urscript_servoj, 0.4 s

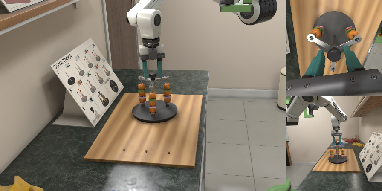R joints 43 108 -109 112 -79 66 136, 723 71 1007, 0 0 -100, -95 -31 0, 48. Torso joints 451. Base. Camera 475 1346 1494, 20 -89 -41, -98 -20 -6
servoj([0.7461, 1.8866, -1.8967, 1.9611, -1.3838, 1.1580, 2.3814])
rq_move(124)
set_torso([0.451])
set_base([0.000, 0.000, 0.0000])

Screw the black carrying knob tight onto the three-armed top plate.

servoj([0.7719, 1.9130, -1.8289, 1.9635, -1.3367, 1.2110, 2.3621])
rq_move(65)
set_torso([0.453])
set_base([0.000, 0.000, 0.0001])
